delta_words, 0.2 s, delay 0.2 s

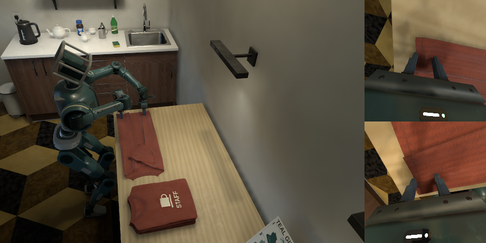R -424 1301 1675, 1 100 1, 24 0 -97, 46. L -247 1301 1721, 1 100 -1, 24 -1 -97, 37. Base. Camera 1318, 3 62 78, 100 -5 0

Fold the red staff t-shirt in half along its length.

R right 1 down 5 tipaway 0 open 1 L left 1 down 5 tipaway 0 open 9
